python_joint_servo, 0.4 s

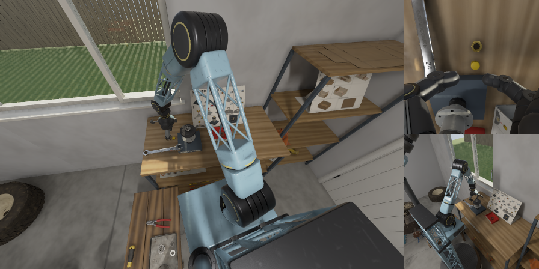R joints -7 38 15 111 -17 33 48, 643 200 80, 0 0 -100, 97 -26 0, 39, tips 0 -33 158, 30 124 157, 0 29 160, -30 125 157. Torso joints 531. Camera 10 179 854, 57 -20 -80, -33 -94 0
arm.servo_j([-0.125, 0.662, 0.260, 1.936, -0.295, 0.580, 0.844])
arm.gripper.move(0.039)
arm.move_thumb(0.000, -0.033, 0.158)
arm.move_index(0.030, 0.124, 0.157)
arm.move_middle(0.000, 0.029, 0.160)
arm.move_ring(-0.030, 0.125, 0.157)
torso.move(0.531)

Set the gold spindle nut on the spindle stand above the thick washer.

arm.servo_j([-0.159, 0.711, 0.256, 1.881, -0.312, 0.588, 0.839])
arm.gripper.move(0.038)
arm.move_index(0.030, 0.124, 0.158)
arm.move_middle(0.000, 0.028, 0.160)
